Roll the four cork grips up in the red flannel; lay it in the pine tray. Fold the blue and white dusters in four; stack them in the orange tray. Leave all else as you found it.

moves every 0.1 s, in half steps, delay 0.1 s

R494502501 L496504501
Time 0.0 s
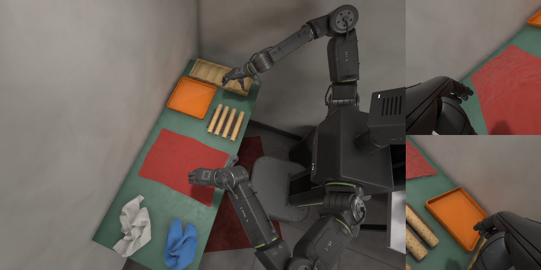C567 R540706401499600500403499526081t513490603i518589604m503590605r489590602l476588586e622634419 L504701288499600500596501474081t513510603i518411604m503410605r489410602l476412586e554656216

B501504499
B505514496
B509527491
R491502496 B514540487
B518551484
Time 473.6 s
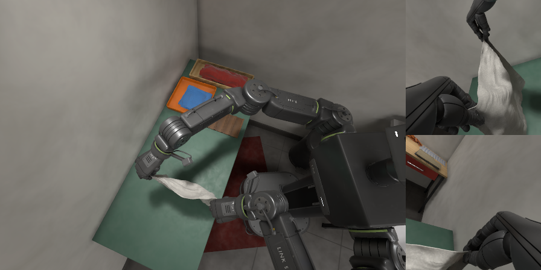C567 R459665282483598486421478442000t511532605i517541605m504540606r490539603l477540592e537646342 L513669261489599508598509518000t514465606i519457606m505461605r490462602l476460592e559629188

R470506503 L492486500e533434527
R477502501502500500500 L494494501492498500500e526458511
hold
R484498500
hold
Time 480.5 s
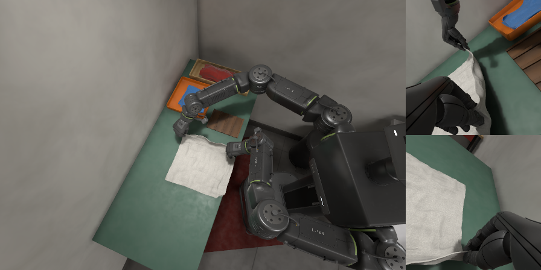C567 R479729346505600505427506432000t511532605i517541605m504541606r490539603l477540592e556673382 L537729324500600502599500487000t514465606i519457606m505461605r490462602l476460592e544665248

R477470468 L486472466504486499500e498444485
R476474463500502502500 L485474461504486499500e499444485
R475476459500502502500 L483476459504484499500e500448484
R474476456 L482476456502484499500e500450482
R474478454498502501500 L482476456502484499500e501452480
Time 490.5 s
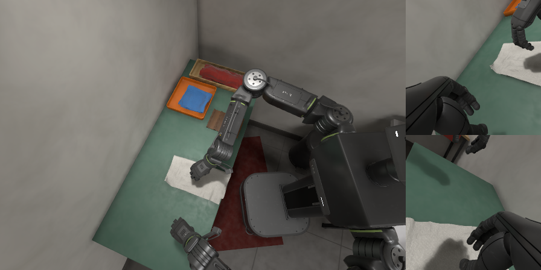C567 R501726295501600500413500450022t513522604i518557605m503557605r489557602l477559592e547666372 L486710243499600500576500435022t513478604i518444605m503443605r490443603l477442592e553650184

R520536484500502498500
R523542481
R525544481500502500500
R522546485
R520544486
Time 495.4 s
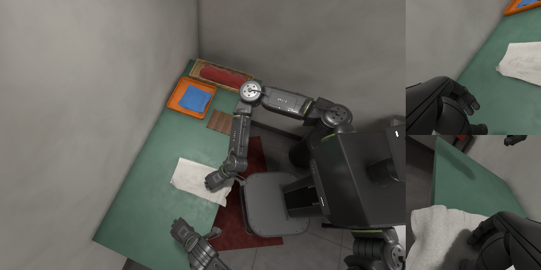C567 R516743287500600500412500452022t513522604i518556605m503556605r489557602l477559592e547679369 L486710243499600500576500435022t513478604i518444605m503443605r490443603l477442592e553650184

hold
R500498500497500505500t500495500i500505500m500504500r500504500l500504500
R504490499493502513500t500488500i499512500m500510500r500510500l500510500
R510476500488504524500t501481499i499519499m500515500r500514500l500514500
R515466499484504533500t500483500i499517500m500517501r500516500l500513499
R523464499481504536500i500511500m500513500r500513500l500509498
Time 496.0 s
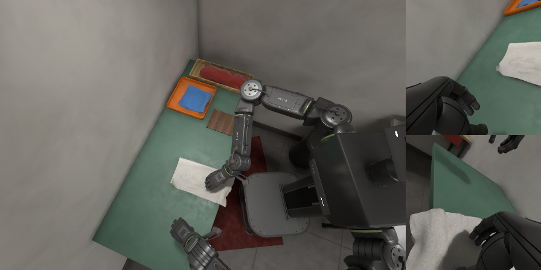C567 R518740287492600496412491453050t513507604i517572605m503569605r489569603l477572592e549680371 L486710243499600500576500435022t513478604i518444605m503443605r490443603l477442592e553650184

R528468497480504538500i500504500
R534480494480506538500l500503499
R541490492480506538500l500503499e535546519
R546496491482506539500l500501500
R548498489482506539500l500501500
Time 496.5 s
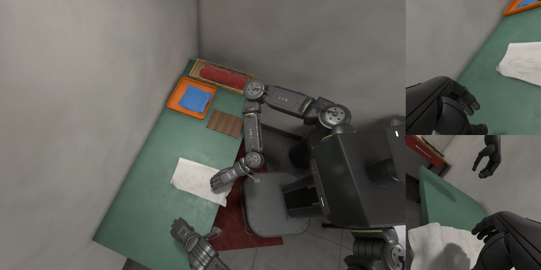C567 R524734286465592484417462459066t512500605i517578605m503579605r489579603l477580590e555687376 L486710243499600500576500435022t513478604i518444605m503443605r490443603l477442592e553650184

R548500489483506537500e542570504
R546500491481506536500e553578503
R545504493483506537500e562584501
R541510492485506537500e566584498
R539518491485506535500e569582494
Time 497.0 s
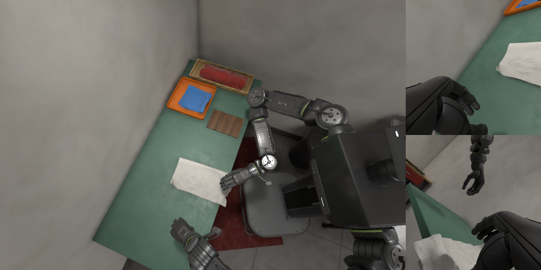C567 R533733284442577475429437469066t512500605i517578605m503579605r489579603l477580590e562699377 L486710243499600500576500435022t513478604i518444605m503443605r490443603l477442592e553650184

R537524491487506534500e572578491
R535528492488506532500e573572489
R534528494488506532500e575566488
R533530492488506532500e573560487
R533530492488506532500e574558483
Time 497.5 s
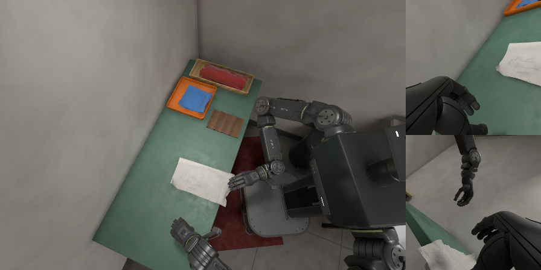C567 R540736283424559472445419479066t512500605i517578605m503579605r489579603l477579590e575713374 L486710243499600500576500435022t513478604i518444605m503443605r490443603l477442592e553650184

R527532492490506533500e571554480
R520534493489506534500e567550477
R512538495488508538500e563548470
R505542495488508542500e569548463
R499544494488508542500e581550456
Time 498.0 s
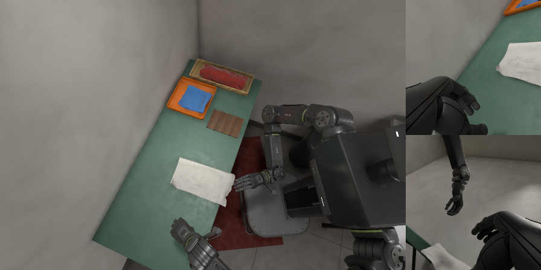C567 R544741282411536472466407489066t512500605i517578605m503579605r489579603l477579590e586724369 L486710243499600500576500435022t513478604i518444605m503443605r490443603l477442592e553650184

R498544493489508543500e593550449
R498538493491508535500e591544450
R499532496493506527500e578534458
R500522498496504516500e555518477
R500514500498502508500e537508493
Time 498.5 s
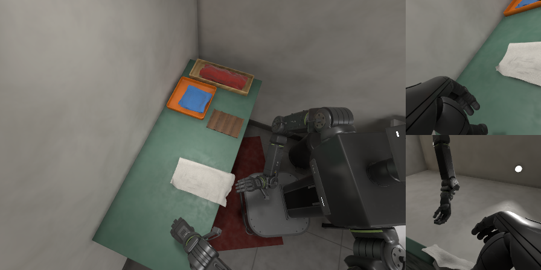C567 R544747281404510475491400498066t512500605i517578605m503579605r489579603l477579590e600734358 L486710243499600500576500435022t513478604i518444605m503443605r490443603l477442592e553650184

hold
hold
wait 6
R490506498
R478506499500500502500e516500502
R462506497e516504494
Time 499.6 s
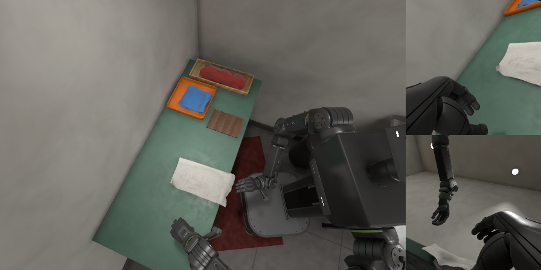C567 R544748281403507476493400498066t512500605i517578605m503579605r489579603l477579590e603735356 L486710243499600500576500435022t513478604i518444605m503443605r490443603l477442592e553650184

R449506498499502504500e517506488
R443506498499502504500e516508483
R441506498501502504500e515508481
R443508498499502504500e517506482
R449506498e516506483
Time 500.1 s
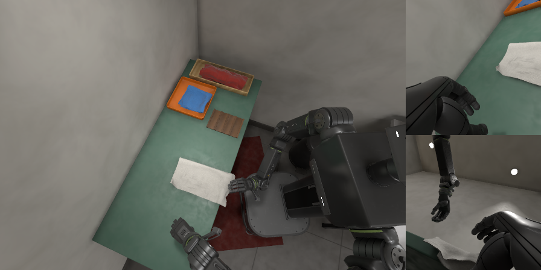C567 R534748281403504477496400499066t512500605i517578605m503579605r489579603l477579590e603736351 L486710243499600500576500435022t513478604i518444605m503443605r490443603l477442592e553650184

R457506500e519504490
R465506500e519502497
R473504500
R482502500
R492498498
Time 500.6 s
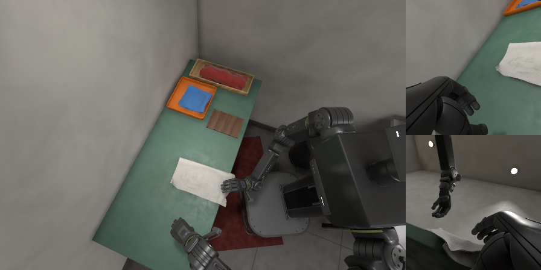C567 R526748280403503477497400499066t512500605i517578605m503579605r489579603l477579590e602737346 L486710243499600500576500435022t513478604i518444605m503443605r490443603l477442592e553650184

R500498498
R509498498
R513500497
R516500496
R514498495
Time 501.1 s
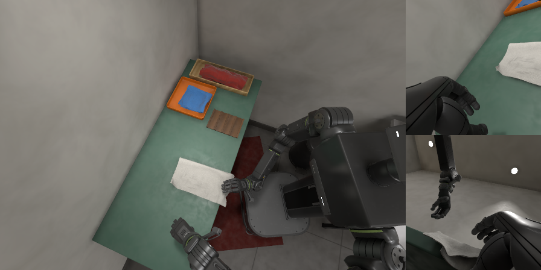C567 R527746280403504477496400499066t512500605i517578605m503579605r489579603l477579590e603737347 L486710243499600500576500435022t513478604i518444605m503443605r490443603l477442592e553650184

R514496495
R514496495
R513496497
R511496497
R509496498
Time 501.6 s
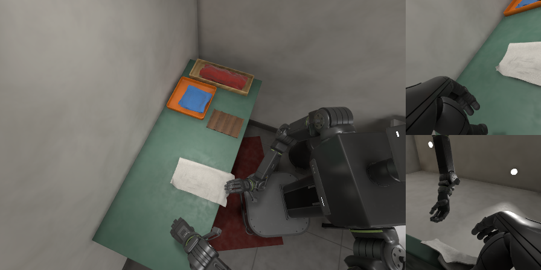C567 R531745279403504477496400499066t512500605i517578605m503579605r489579603l477579590e605737347 L486710243499600500576500435022t513478604i518444605m503443605r490443603l477442592e553650184

R507494498
R504494499
R502498499
hold
hold
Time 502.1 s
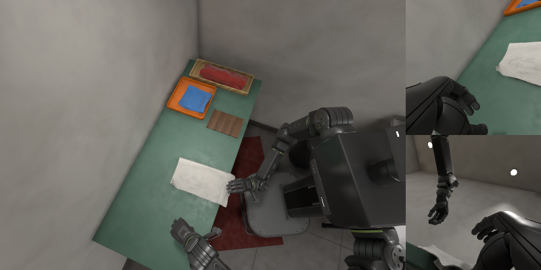C567 R532743279403504477496400499066t512500605i517578605m503579605r489579603l477579590e606737349 L486710243499600500576500435022t513478604i518444605m503443605r490443603l477442592e553650184

R498504500
hold
R498504500
hold
Rt500505500i500494500m500495500r500496500l500495502
R498506500
Rt500505500i500494500m500495500r500496500l500495501
Rt500505500i500494500m500495500r500496500l500495500
Rt500505500i500494500m500495500r500496500l500496500
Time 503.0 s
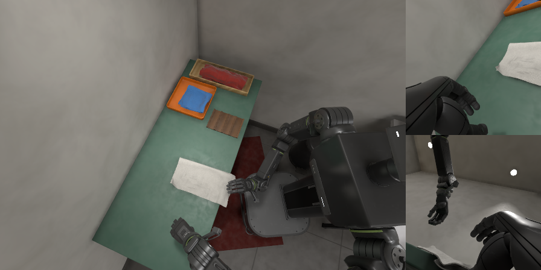C567 R532743279403504477497400499056t513504605i517573605m503574605r489576603l477574592e606737349 L486710243499600500576500435022t513478604i518444605m503443605r490443603l477442592e553650184

Rt500504500i500495500m500495500r500496500l500496500
Rt500504500i500495500m500495500r500495500l500495500
Rt500504500i500495500m500495500r500495500
Rt500504500i500495500m500495500r500495500l500496500
Rt500504500i500495500m500495500r500495500l500495500
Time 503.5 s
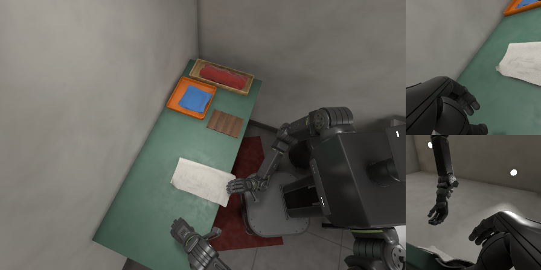C567 R532743279403504477497400499042t513511605i517564605m503566605r489568603l477566592e606737349 L486710243499600500576500435022t513478604i518444605m503443605r490443603l477442592e553650184

Rt500504500i500496500m500495500r500495500
Rt500504500i500496500m500495500r500494500l500496500
Rt500504500i500496500m500495500r500494500l500495500
Rt500505500i500496500m500495500r500494500
Rt500505500i500496500m500495500r500494500l500495500
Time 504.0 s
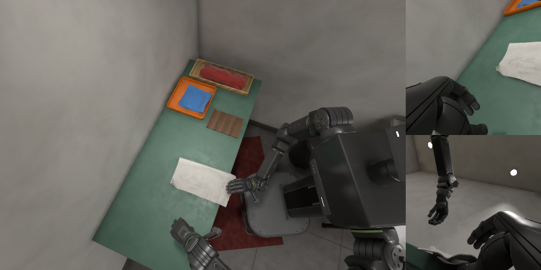C567 R532743279403504477497400499028t513517605i517557605m503558605r489560603l477560592e606737349 L486710243499600500576500435022t513478604i518444605m503443605r490443603l477442592e553650184

Rt500505500i500495500m500495500r500494500l500495500
Rt500505500i500495500m500495500r500494500l500495500
Rt500505500i500495500m500495500r500494499l500495500
Rt500505500i500495500m500495500r500494499l500495500
Rt500505500i500495500m500495500r500494500l500495500
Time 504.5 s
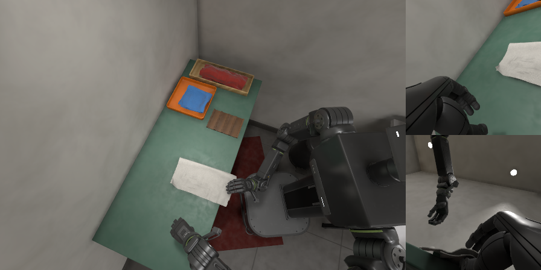C567 R532743279403504477497400499014t513524605i517550605m503551605r489550602l477552592e606737349 L486710243499600500576500435022t513478604i518444605m503443605r490443603l477442592e553650184

Rt500505500i500495500m500495500r500495500l500495500
Rt500506500i500495500m500495500r500495500l500495500
Rt500506500i500494499m500494500r500495500l500495500
Rt500506500i500494499m500494500r500495500l500495500
Rt500508499i500494498m500494499r500496500l500496500
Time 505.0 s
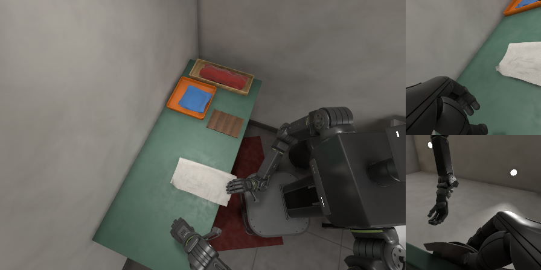C567 R532743279403504477497400499001t513530605i517544606m503543606r489542602l477544592e606737349 L486710243499600500576500435022t513478604i518444605m503443605r490443603l477442592e553650184

Rt500510497m501496498
Rt501520493i499490496m501493496
Rt502528489i498486494m501491495
Rt503529488
R498506500
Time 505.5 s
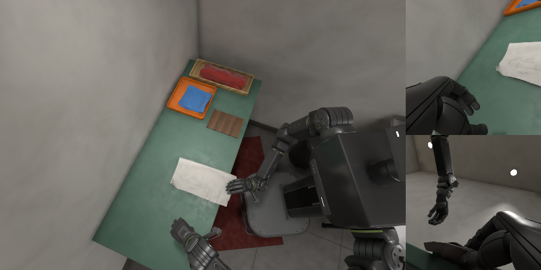C567 R532743279403504477497400499000t513529606i518542605m502541607r489538602l477540592e606737349 L486710243499600500576500435022t513478604i518444605m503443605r490443603l477442592e553650184

R498508500i497486494
Rt502529488
R498508500
R498508500
R498508500502500500500
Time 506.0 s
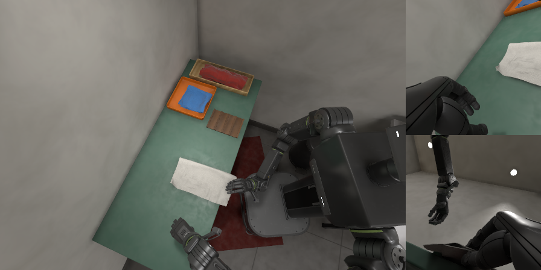C567 R532743279403504477497400499000t512530606i516542605m501542607r489538602l477540592e606737349 L486710243499600500576500435022t513478604i518444605m503443605r490443603l477442592e553650184

R498508500
R498508500
R500508500
hold
R498508500
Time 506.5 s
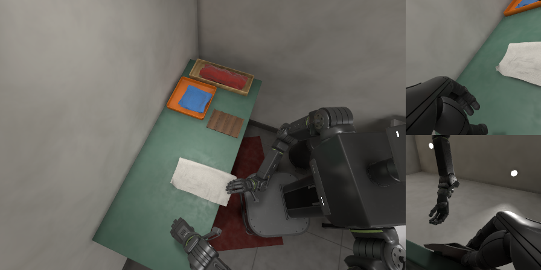C567 R533744279403503477497400499000t512530606i516542605m501542607r489538602l477540592e606737349 L486710243499600500576500435022t513478604i518444605m503443605r490443603l477442592e553650184

R498508500
R498508500
R498508500
R498508500
R498508500
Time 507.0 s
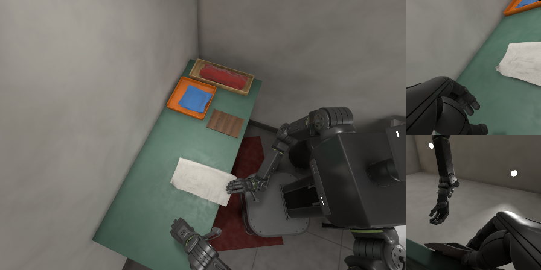C567 R533744279403503477497400499000t512530606i516542605m501542607r489538602l477540592e606737348 L486710243499600500576500435022t513478604i518444605m503443605r490443603l477442592e553650184

R498508500
R498508500
hold
hold
R498506500
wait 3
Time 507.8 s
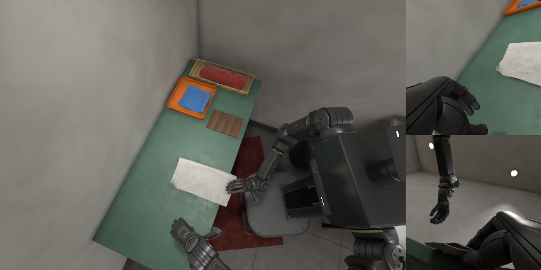C567 R533745279403503477497400499000t512530606i516542605m501542607r489538602l477540592e606737348 L486710243499600500576500435022t513478604i518444605m503443605r490443603l477442592e553650184

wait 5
R496498499498500493500
R494488501496500484500
R489474501490500473500
R487464503488500466500
R485456502485500459500e565494520
R484454504485500459500e571496511
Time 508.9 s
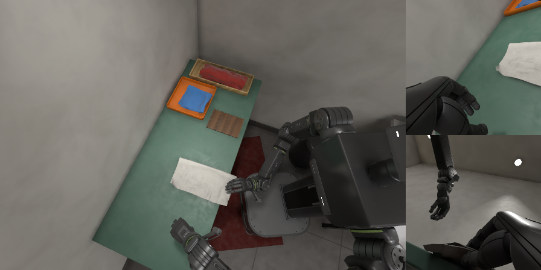C567 R532741280404514477485401503000t512529606i516542605m501541607r489538602l477540592e609737350 L486710243499600500576500435022t513478604i518444605m503443605r490443603l477442592e553650184

R482454506485500459500e572496501
R480456507487500462500e565498493
R473460508487500462500e557498485
R469462509488500464500
R467464510488500466500
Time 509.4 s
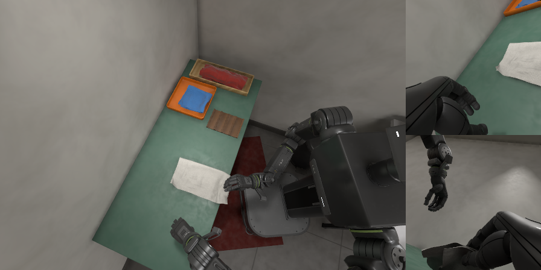C567 R528732281412539475457411512000t511529606i516542605m501541606r489538602l477540592e618737348 L486710243499600500576500435022t513478604i518444605m503443605r490443603l477442592e553650184

R467464510490500467500
R464464512490500467500
R465464510488500464500
R460468511488500464500
R458474510488498464500
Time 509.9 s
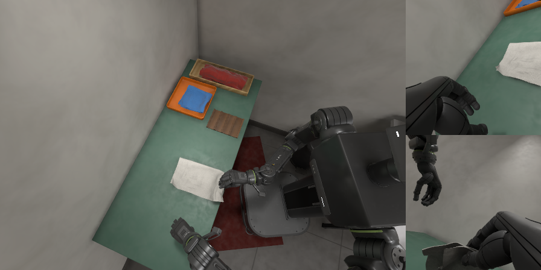C567 R522724283423557471437425519000t511529606i516542605m501541606r489538602l477540592e616739343 L486710243499600500576500435022t513478604i518444605m503443605r490443603l477442592e553650184

R453478513490498465500
R449482514490498465500
R447484514488498464500
R445486515488500464500
R445486515488500464500
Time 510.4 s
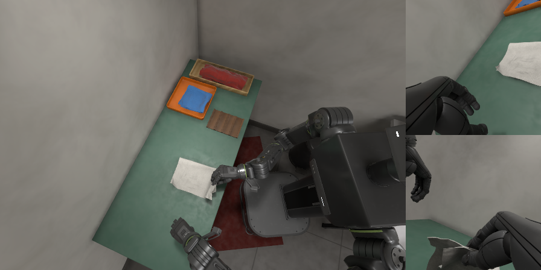C567 R513719286440572466420445524000t511529606i516542605m501541606r489538602l477540592e601738342 L486710243499600500576500435022t513478604i518444605m503443605r490443603l477442592e553650184

R445486515490500465500e435486494
R442490517490498467500e430478508
R442496517490500467500e429472520
R438504518488498466500e428466532
R436510517488500464500e412438581
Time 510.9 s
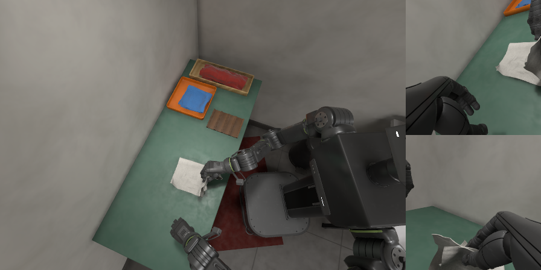C567 R503717289459581459409468527000t511530606i516542605m502541606r489538602l477540592e585734341 L486710243499600500576500435022t513478604i518444605m503443605r490443603l477442592e553650184

R435516521488500464500e413426594
R434518525490502465500e426428583
R436524525488500464500e445442555
R439526520488500466500e455450538
R442530517488500466500e463454532
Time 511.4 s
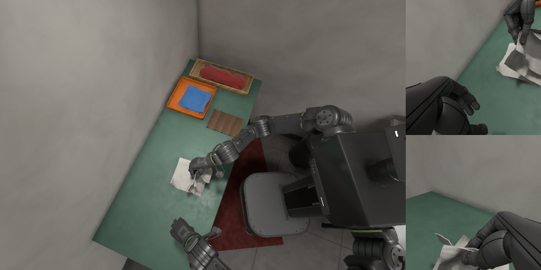C567 R491719292480586452405494529000t511530606i516542605m502541606r489538602l477540592e567721353 L486710243499600500576500435022t513478604i518444605m503443605r490443603l477442592e553650184

R445534515490500467500e468456529
R447538516490500467500e471456526
R447540516490500467500e472458522
R449540514488500466500e473458518
R452538513488500466500e474458514
